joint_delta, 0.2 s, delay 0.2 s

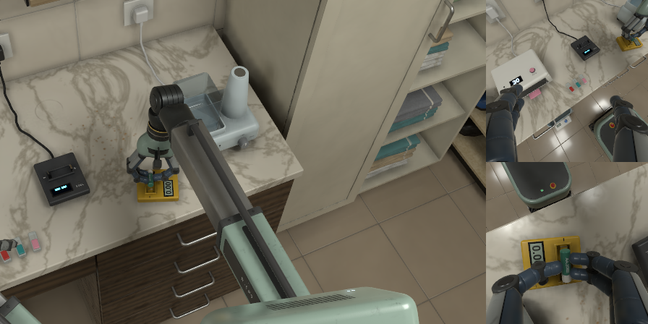R joints 1 87 223 13 -97 -68, 651 -123 843, -17 22 -96, 39 91 14, 8, tips 0 -14 130, 12 11 131, -12 11 131. L joints 26 106 22 29 -85 29, 557 284 1038, 51 -29 -81, -59 -81 -8, 126, tips 0 75 145, 12 -74 147, -12 -74 147. Torso joints 602. Camera -176 251 2306, 44 -34 -83, -45 -88 12

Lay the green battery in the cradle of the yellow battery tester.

R490495475475570493492t500510493i500492496m500492496
